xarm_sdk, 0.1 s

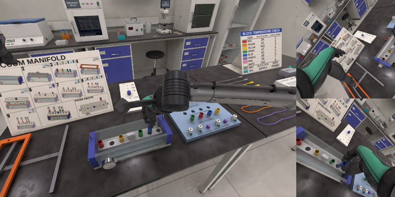R 458 29 926, 0 1 -100, 92 38 0, 8, tips 15 34 125, 24 58 126, 6 57 125, -10 42 58, -22 41 52. L 367 351 1157, 0 0 -100, -100 0 0, 96, tips 15 12 123, 21 -106 124, 4 -106 125, -13 -107 122, -28 -104 102. Base. Head 5 27. Camera 173 7 1255, 78 7 -62, 8 -100 -1
right.set_servo_cartesian([457.6, 28.7, 926.3, 180.0, -0.8, 112.4])
right.set_gripper_position(72)
right.move_thumb(14.9, 34.3, 124.6)
right.move_index(23.7, 58.4, 125.9)
right.move_middle(5.7, 56.6, 125.2)
right.move_ring(-10.3, 42.1, 57.9)
right.move_little(-21.9, 41.4, 52.3)
left.set_servo_cartesian([367.1, 350.9, 1156.5, -179.8, -0.2, -90.0])
left.set_gripper_position(850)
left.move_thumb(15.1, 12.0, 123.1)
left.move_index(21.1, -105.7, 124.2)
left.move_middle(4.0, -106.2, 125.3)
left.move_ring(-12.5, -106.9, 121.5)
left.move_little(-28.1, -104.4, 102.2)
base.move(0.0, 0.0, 0.0)
head.move(4.6, 27.4)

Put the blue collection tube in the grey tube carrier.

right.set_servo_cartesian([457.9, 28.3, 925.1, 179.6, -1.2, 112.5])
right.set_gripper_position(0)
right.move_thumb(15.9, 42.6, 122.4)
right.move_index(22.6, 53.1, 124.2)
right.move_middle(6.5, 54.2, 123.9)
right.move_ring(-10.3, 42.2, 57.9)
right.move_little(-21.5, 41.5, 52.2)
left.set_servo_cartesian([367.2, 351.1, 1156.3, -179.8, -0.2, -90.0])
